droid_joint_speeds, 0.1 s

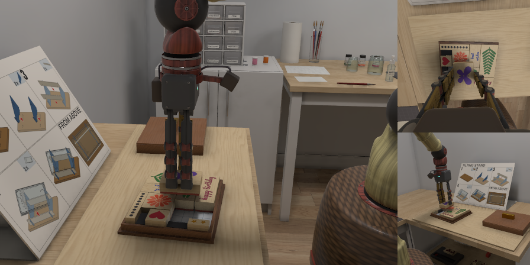R joints -18 0 21 107 -1 52 18, 483 147 898, 1 -1 -100, 2 -100 1, 52. Torso joints 50. Camera 388 786 1216, 9 -93 -36, -99 -11 1

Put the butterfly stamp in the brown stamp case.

[-0.20, -0.03, 0.06, 0.08, -0.01, -0.10, 0.36, 0.66, 0.000]
